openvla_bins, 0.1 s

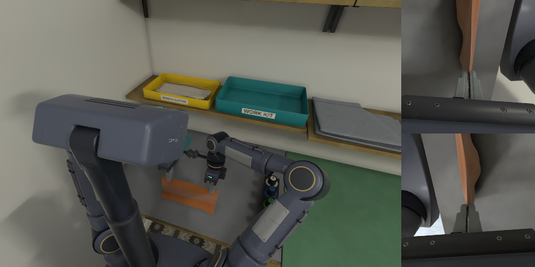R 45 230 848, -8 89 45, 31 -41 86, 2. L -135 190 894, -7 89 45, -32 41 -86, 2. Base. Camera 819, 1 -78 -62

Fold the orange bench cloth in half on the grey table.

130 128 135 126 128 129 5 129 128 135 124 127 128 5 128 128 128
